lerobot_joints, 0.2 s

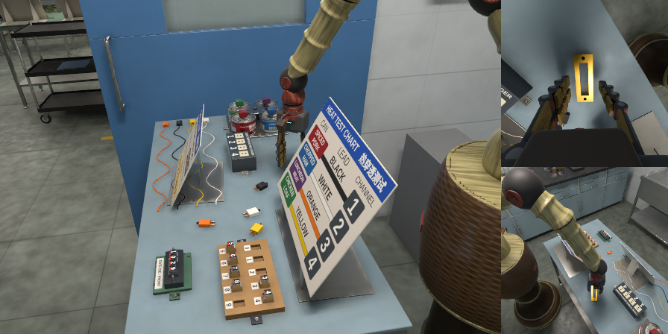R joints 16 37 26 86 1 30 77, 613 -167 909, 0 1 -100, -100 7 0, 54. Torso joints 351. Base. Camera 274 880 1566, 36 -77 -52, -91 -40 -4
{"j1.pos": 16.3, "j2.pos": 37.0, "j3.pos": 26.4, "j4.pos": 85.9, "j5.pos": 0.8, "j6.pos": 30.5, "j7.pos": 77.3, "grip.pos": 41, "t1.pos": 350.6, "forward.pos": 0.0, "left.pos": 0.0, "turn_left.pos": 0.0}

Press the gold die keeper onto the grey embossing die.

{"j1.pos": 16.3, "j2.pos": 37.8, "j3.pos": 26.6, "j4.pos": 85.3, "j5.pos": 0.8, "j6.pos": 29.9, "j7.pos": 77.2, "grip.pos": 41, "t1.pos": 350.6, "forward.pos": 0.0, "left.pos": 0.0, "turn_left.pos": 0.0}
